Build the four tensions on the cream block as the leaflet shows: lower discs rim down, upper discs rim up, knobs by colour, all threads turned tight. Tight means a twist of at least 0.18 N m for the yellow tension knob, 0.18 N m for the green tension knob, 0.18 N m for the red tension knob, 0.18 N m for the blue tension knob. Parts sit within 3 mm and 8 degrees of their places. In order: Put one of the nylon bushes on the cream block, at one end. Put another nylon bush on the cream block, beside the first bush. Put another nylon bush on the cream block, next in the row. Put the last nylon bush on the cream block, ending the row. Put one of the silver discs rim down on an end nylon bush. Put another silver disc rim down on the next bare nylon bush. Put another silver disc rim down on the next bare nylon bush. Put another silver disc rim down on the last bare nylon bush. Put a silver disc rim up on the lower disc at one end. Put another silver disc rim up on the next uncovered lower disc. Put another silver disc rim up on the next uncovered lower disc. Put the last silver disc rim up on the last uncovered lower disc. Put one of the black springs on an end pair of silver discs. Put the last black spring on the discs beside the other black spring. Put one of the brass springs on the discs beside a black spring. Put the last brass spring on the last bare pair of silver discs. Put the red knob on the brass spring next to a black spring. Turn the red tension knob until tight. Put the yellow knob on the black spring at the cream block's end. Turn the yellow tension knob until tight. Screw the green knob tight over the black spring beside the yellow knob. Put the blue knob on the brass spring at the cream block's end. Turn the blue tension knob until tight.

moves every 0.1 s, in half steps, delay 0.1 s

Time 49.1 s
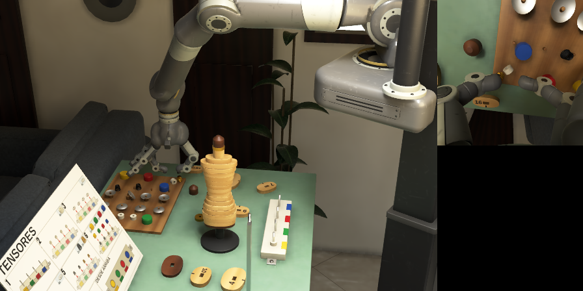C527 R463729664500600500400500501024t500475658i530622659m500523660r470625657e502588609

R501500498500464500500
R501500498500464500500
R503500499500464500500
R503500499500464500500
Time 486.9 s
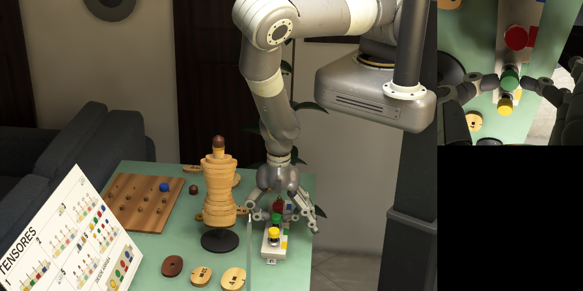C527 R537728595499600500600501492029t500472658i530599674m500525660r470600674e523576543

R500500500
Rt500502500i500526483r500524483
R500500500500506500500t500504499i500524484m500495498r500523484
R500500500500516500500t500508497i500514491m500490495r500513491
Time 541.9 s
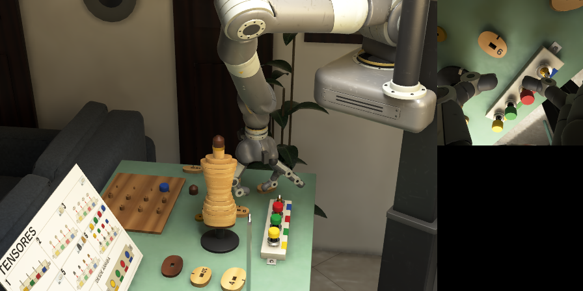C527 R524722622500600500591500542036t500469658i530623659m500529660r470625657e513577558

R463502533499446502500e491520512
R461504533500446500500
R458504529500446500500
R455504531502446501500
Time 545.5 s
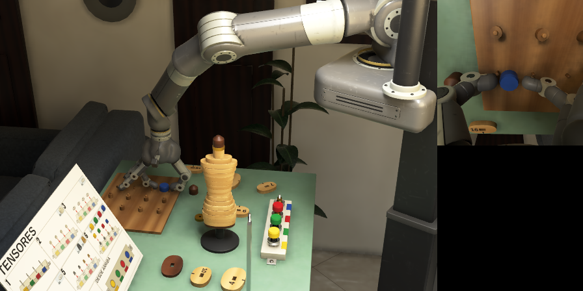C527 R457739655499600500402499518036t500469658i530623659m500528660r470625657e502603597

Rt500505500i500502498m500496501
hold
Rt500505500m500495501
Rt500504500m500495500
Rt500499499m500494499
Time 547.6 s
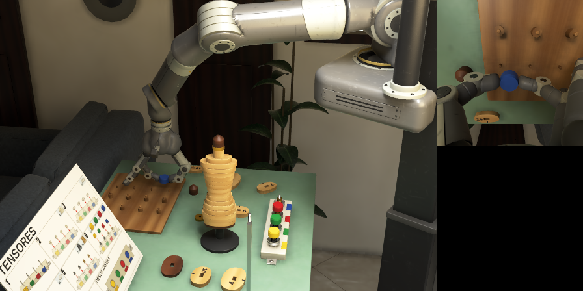C527 R458731655499600500402499521025t500473658i530608670m500522660r470600674e501596595

R547480483500532500500r500508495
R551490482498536499500
R553494483499536497500t500503499m500495498r500502499e505488468
R553496483499536497500i500500499r500498501
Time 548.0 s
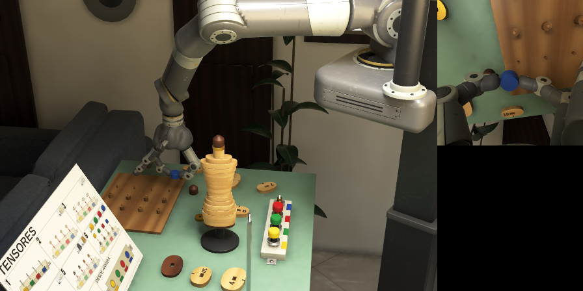C527 R467726652498600500410499543025t500473658i530613667m500522661r470606670e502588589

R551498482500536500500t500504498i500499501m500494497r500495503
R553498483500536500500i500497502m500493497r500493504
R553498483499534497500i500499501r500493504
R551498482499534497500i500499501r500493504
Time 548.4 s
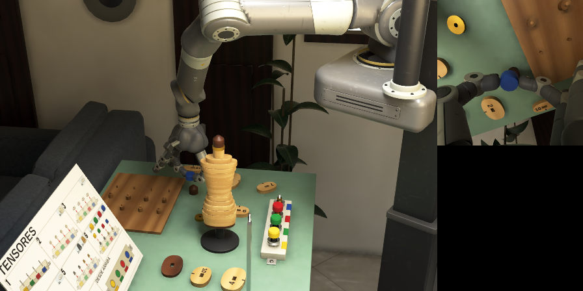C527 R479725648499600500425499567025t500473658i530610669m500521660r470603672e503585582

R551498482500536500500r500494503e507492475
R553498483500536500500e507494475
R553498483498536499500e506492479
R551498482498536499500
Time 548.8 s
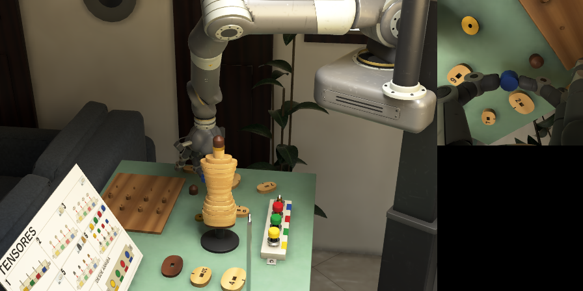C527 R491725644499600500446499584024t500473658i530608670m500521660r470596676e505583577

R553498483501534498500
R554496481501534498500
R552496480498536499500
R553498483498536499500
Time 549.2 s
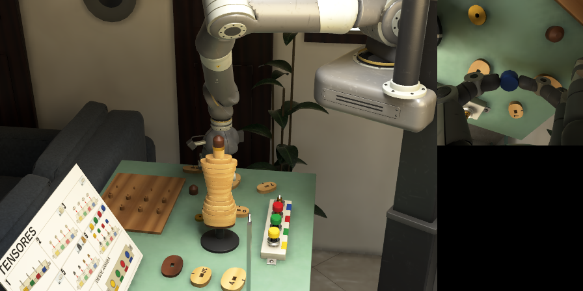C527 R502724640499600500472499596024t500473658i530608671m500521660r470596676e506581573

R553498483500534500500
R553498483500534500500
R554498481500536500500
R551496482498536499500e505500487
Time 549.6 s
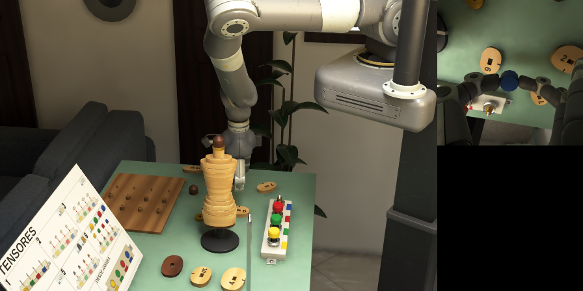C527 R514723636499600500499500600024t500473658i530608671m500521660r470596676e507579571

R551496482498536499500e504500489
R553498483500536500500
R553498483500536500500
R553498483498534499500
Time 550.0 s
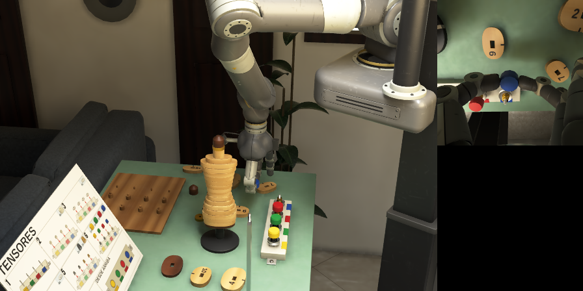C527 R526723632499600500527500596024t500473658i530608671m500521660r470596676e508579569

R551498482498534499500
R548502483501534498500
R543506486501530498500
R532512488500522500500
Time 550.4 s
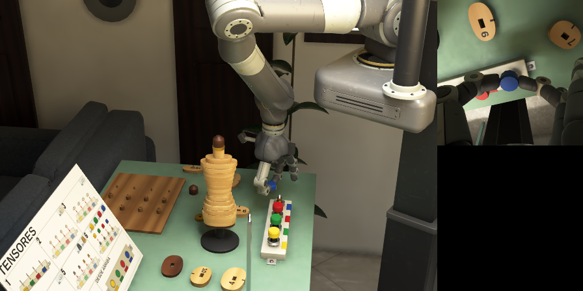C527 R537723628499600500552500585024t500473658i530607671m500521660r470596676e508580568

R519516494500514500500
R511510498
R504502499500502500500t500503499i500501499m500495498
Rt500502499i500503498m500496498r500504498
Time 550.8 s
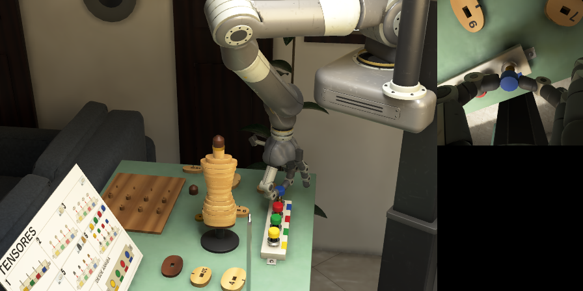C527 R542725626500600500562500579024t500473658i530607671m500521660r470596676e508584568

Rt500502500i500506496r500508496
Ri500508494r500511495
R497504501i500507495r500510495
R497508501
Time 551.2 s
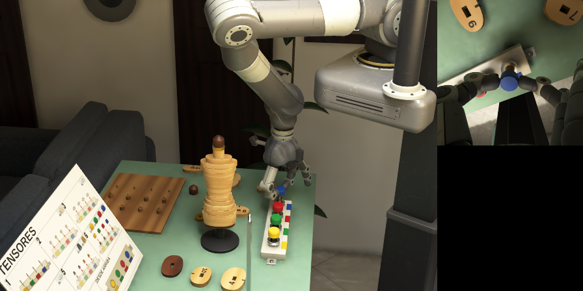C527 R542725626500600500562500578025t500473658i530611668m500521660r470602673e508584568

R500510500i500505496m500497499r500503497
R500508500
R500508500
R500508500
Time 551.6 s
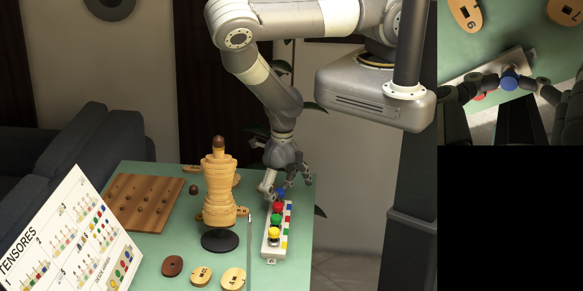C527 R542727626500600500562500578025t500473658i530613666m500521660r470608669e507585568

hold
hold
R500502500500540500500
R500502500498578499500
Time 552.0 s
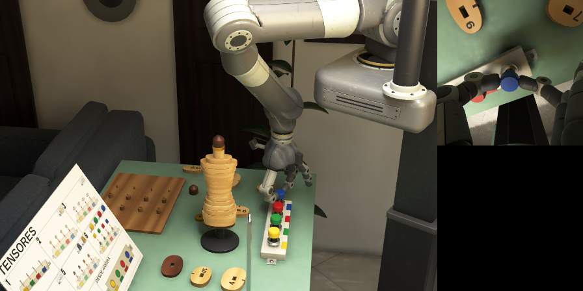C527 R542728626500600500562500578025t500473658i530612667m500522660r470609668e507586568

R500500500498590499500
R498500499500592500500
R498500499500592500500t500502499i500503498m500495498r500499501
R500500500500590500500i500502499m500494498r500497502
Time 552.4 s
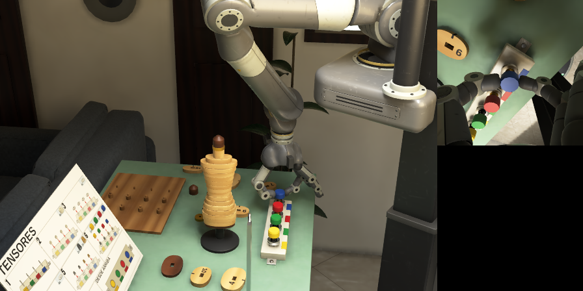C527 R542728626499600500597501524025t500474658i530612667m500522660r470609668e504579582

R499500502499590497500t500503498i500500499m500493497r500496503
R497500501499590497500i500498502r500494504
R497500501500592500500t500503499i500495503m500493497r500493504
R497500501500592500500i500492505r500492504
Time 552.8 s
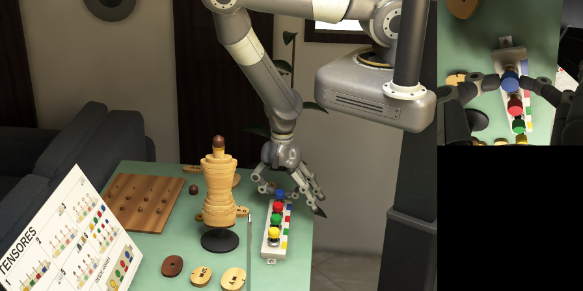C527 R542728626500600500590500456024t500474657i530612667m500522660r470606671e504572599

R497500501500590500500i500492505r500492504
R497500501500584500500i500493504
R497500501498552499500i500494503r500496502
hold
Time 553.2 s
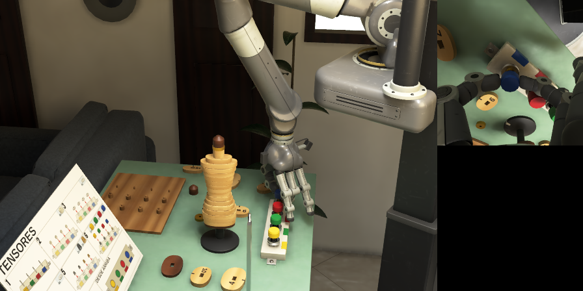C527 R542728626499600500541501409024t500474658i530604672m500522660r470597675e505568613

Ri500496502
Ri500495502
Rt500502499i500497501m500494498
R499500502500494500500t500501500i500501500m500498500
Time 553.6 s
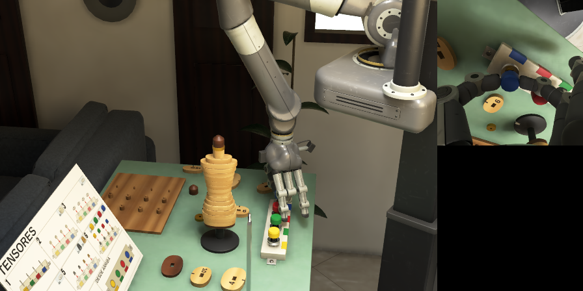C527 R542728626500600500534500406024t500474658i530599675m500522660r470595676e506568616

R499500502500484500500t500499500i500504499m500501500e494504475
R497500501500454500500t500498500i500503499m500502500
R499500502502426501500t500497500m500502499
R502500501502410501500
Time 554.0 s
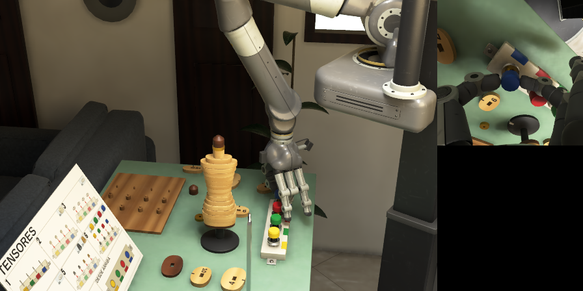C527 R542728626500600499549500413027t500474658i530601674m500524661r470595676e505569611

R502500501500400500500t500499500
R500500500500394500500
R500500500502394501500
R500500500502394501500
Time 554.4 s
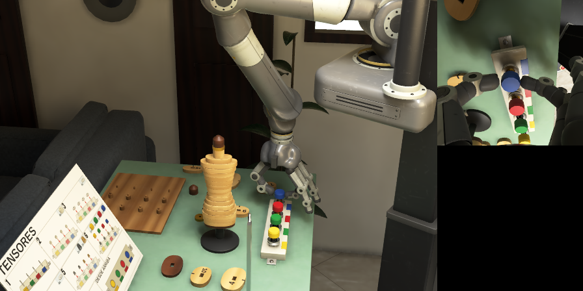C527 R542728626500600499596500471030t500472658i530600674m500525660r470595676e503574592

R500500500500394500500m500499500
R500502500499394502500i500509494m500501500r500511494
R500502500499394502500i500513492m500501500r500515492
R500500500500418500500i500514491m500501500r500515492
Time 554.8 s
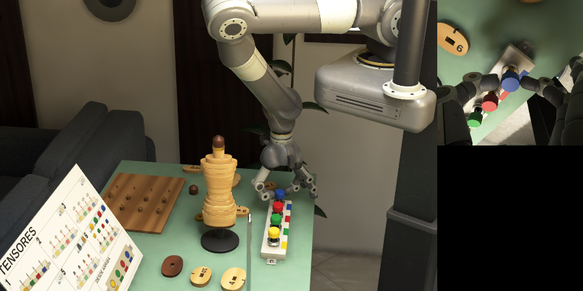C527 R542728626500600500586500550030t500472658i530601674m500525660r470596675e506584573

R500500500500462500500i500513491r500514491
R502500501i500511492m500499500r500513491
Ri500509493r500512491
Ri500506495r500509493
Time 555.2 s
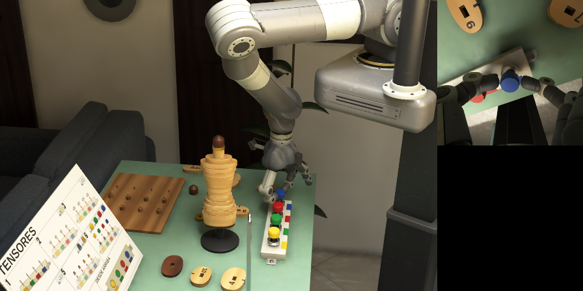C527 R542728626500600500561500579031t500472658i530618663m500526660r470615665e508589565

R500500500500504500500t500501500i500503497m500498499
R502500501500508500500t500506498i500499500m500491496r500499501
R502500501500534500500t500502500i500502498m500497499r500501499
R502498501500574500500t500506497i500501499m500490496r500497502
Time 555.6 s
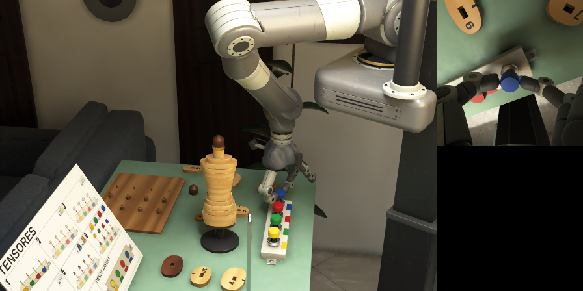C527 R542728626500600500564500577028t500473657i530621660m500524659r470623658e508588566

R500498500500600500500t500510495i500499501m500484492r500494504
R500500500500606500500t500512494i500495504m500482491r500492506
R500498500500606500500t500512495i500493506m500483492r500492506
R500498500500608500500t500510497i500492506m500485494r500492505
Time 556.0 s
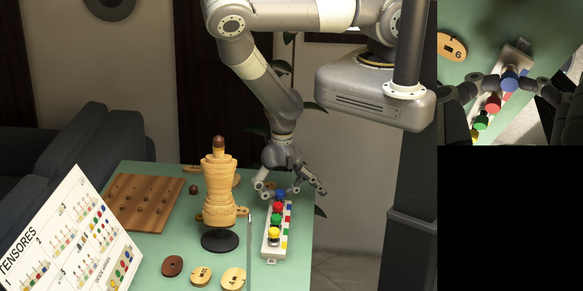C527 R542728626500600500598501519023t500474657i530618663m500521658r470618662e505581579

R500498500500608500500t500508497m500487495r500492505
R500498500498606499500t500507498i500496503m500489496r500492505
R500498500498606499500t500506498i500498501m500490496r500492505
R500500500498606499500t500504498m500492497r500492504
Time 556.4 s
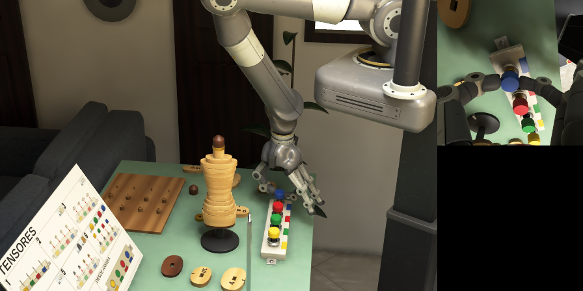C527 R542728626499600500580501440023t500475657i530610669m500522659r470608668e503573598

R500500500498582499500m500493497r500492504
R499498502499538497500t500503499i500497502m500495498r500493504
Ri500495503
R500500500500498500500r500496502
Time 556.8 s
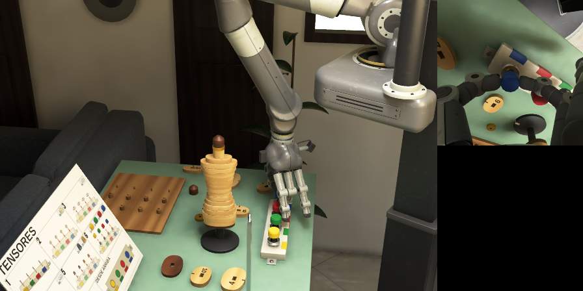C527 R542728626500600500533500406025t500475657i530608670m500523660r470599673e505568612

Rt500502499i500498501m500495498r500498501
Rr500502499
R500500500500496500500t500501500m500498499r500502499
R500500500500492500500t500501500m500499500r500501500
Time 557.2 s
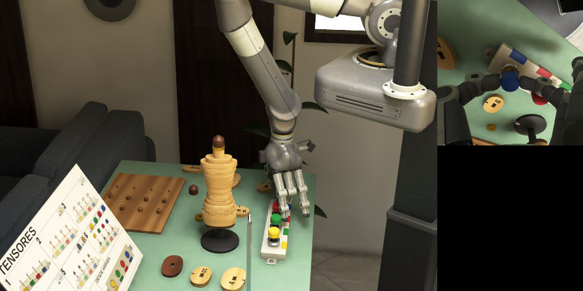C527 R542728626500600500534500406025t500474658i530604673m500523660r470596675e505568612

R500500500500466500500t500499500m500501500
R500500500500426500500t500498500m500502500
R500500500500400500500r500499500
R500500500500392500500e496530411
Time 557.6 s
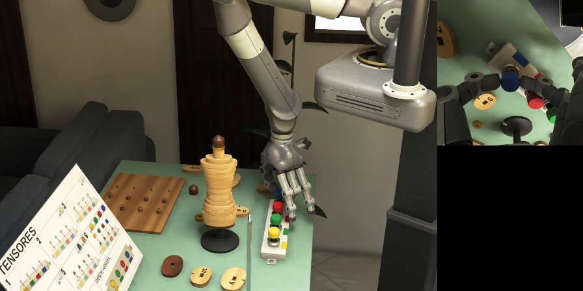C527 R542728626500600500560500420028t500473658i530604672m500525660r470598675e504570605

R500500500501392503500
R500500500501394503500
R500500500502394501500i500506496r500508496
R500500500500394500500
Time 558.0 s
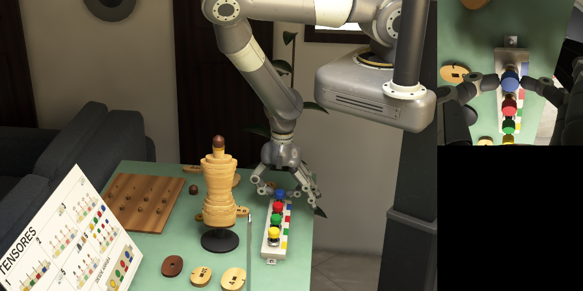C527 R542728626500600500600500491029t500472658i530604672m500525660r470597675e504578585

R502500501500394500500i500505497
R500500500499394502500i500503498r500504498
R500500500499418502500
R500500500502464501500
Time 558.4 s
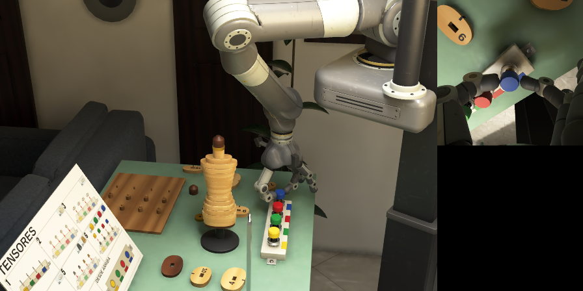C527 R542728626500600499574500568030t500472658i530610668m500525660r470604671e508587567

Ri500506496r500509495
R502500501500500500500r500508495
hold
R500500500i500501499
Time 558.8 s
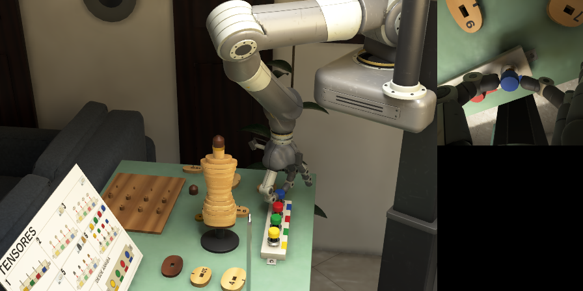C527 R542728626500600500561500579030t500472658i530615665m500525660r470612667e509590564

R500500500500504500500t500502499i500508493m500498499r500512491
R500500500500510500500t500506498i500506495m500491496r500507495
R500502500500534500500t500511495i500503497m500484492r500499501
R500502500500574500500t500513494i500496503m500481490
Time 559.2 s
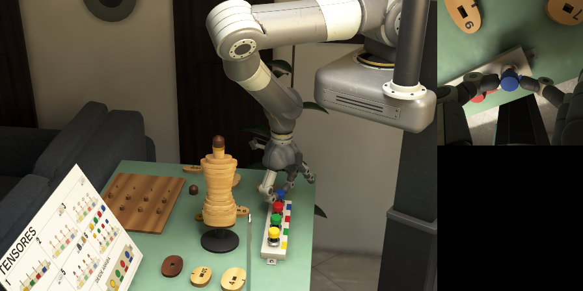C527 R542728626500600500564500577027t500473657i530619662m500524659r470621660e509589564

R499500502500600500500t500511495i500492506m500483492r500493505
R500498500500606500500t500510496i500492506m500484493r500496502
R500498500500608500500i500492506m500485494r500498501
R501498503500608500500t500508497i500492505m500486495
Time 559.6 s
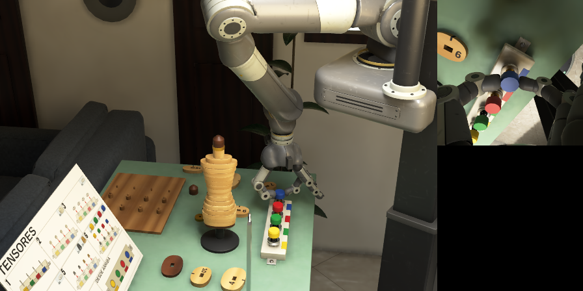C527 R542728626500600500598500519023t500475657i530614666m500522658r470608670e505581578

R501498503500606500500t500507497i500493505m500488495r500503498
R500500500498606499500t500506497i500495503m500490496
R499500502498606499500t500505498i500496502m500492497r500504497
R501500503500606500500t500504498i500500499m500493497e507470598
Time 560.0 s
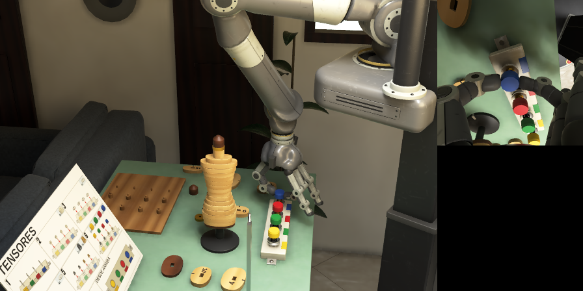C527 R542728626500600500580500440023t500475657i530606672m500522659r470604673e503573597

R501500503500582500500i500499501m500493498r500503498
R502500501498538499500t500503499i500496502m500493498
hold
Ri500500499
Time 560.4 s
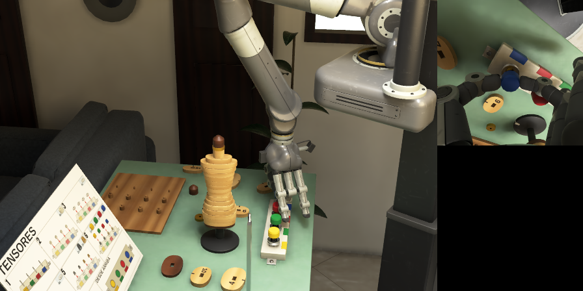C527 R542728626500600500533500406024t500475657i530604673m500523659r470603673e505569612

Ri500499500
R501500503500496500500t500502499m500497499r500502499
R499500502500492500500t500500499i500499501m500499500r500499500
R500500500500466500500t500498500m500501500r500499500
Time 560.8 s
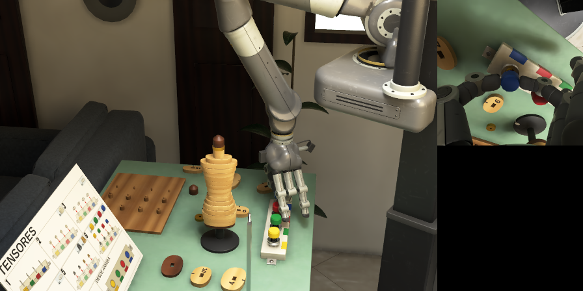C527 R542728626500600500535500406025t500475657i530601674m500523660r470604673e505568613

R502500501500426500500t500498500m500501500r500499500
R500500500500400500500r500498502
R498500499499392502500i500501500r500499501
R500502500501392503500
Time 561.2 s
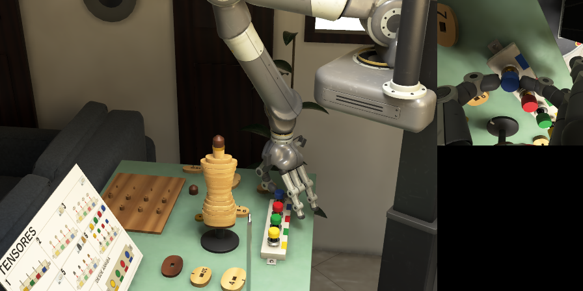C527 R542728626500600499575499434028t500473657i530601674m500525660r470603673e504571601

R502500501502394501500r500501499
R500500500502394501500r500502499
R500500500499394502500
R500500500500394500500r500503499
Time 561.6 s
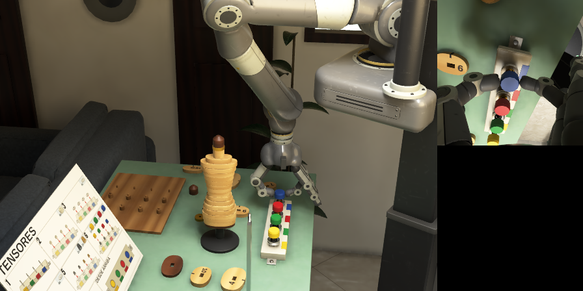C527 R542728626500600500599500511029t500473657i530602674m500525660r470603673e505580580

R500500500502394501500
R501500498499418502500
R503500499499462502500
hold
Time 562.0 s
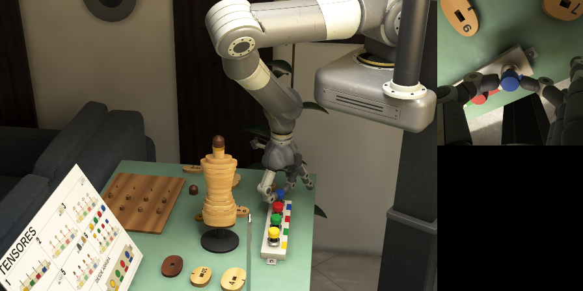C527 R542728626500600500564500577029t500472657i530602674m500525660r470605673e509589565

hold
hold
R500500500500506500500t500501500i500523483m500498500r500520484
R501500503500518500500t500505498i500519486m500492497r500518487
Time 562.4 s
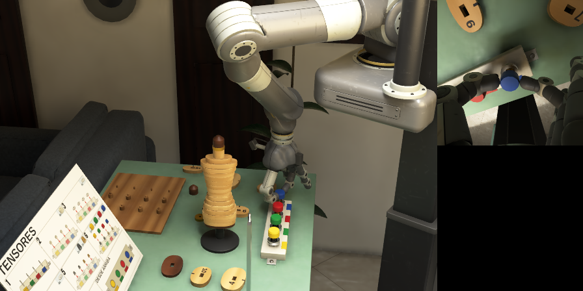C527 R542728626499600500562500579029t500472657i530602674m500525660r470604673e509590564

R501500503500554500500t500510496i500512491m500485493r500512491
R500500500500590500500t500512495i500498501m500482491r500500499
R499500502500606500500i500492506m500485493r500493505
R499498502498608499500t500510496i500492506m500486494r500492506
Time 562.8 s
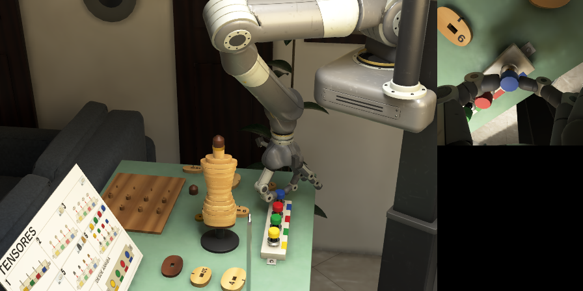C527 R542728626499600500587501549023t500474657i530617663m500521659r470618663e506585571

R499498502498606499500t500509497i500492505m500488495r500492505
R499500502501606498500t500507497i500492505m500489495r500492505
R501500503501608498500t500506498i500492505m500491496r500492505
R501498503498608499500t500505498i500492505m500493497r500492505
